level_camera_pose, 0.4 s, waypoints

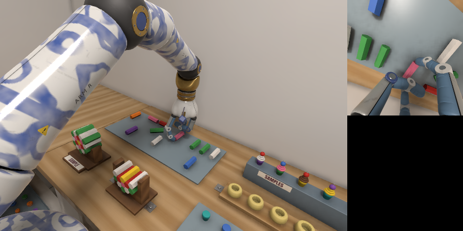R 58 409 599, 1 100 -1, -79 1 62, 51, tips 0 29 102, 30 17 147, -32 17 147. Base. Camera 1252, 3 48 88, 100 -7 0
R515602400501600499421501562051t500500500i500500500m500500500 B500500500

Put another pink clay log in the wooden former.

R514600399501600499421501562036i493499499m508500498
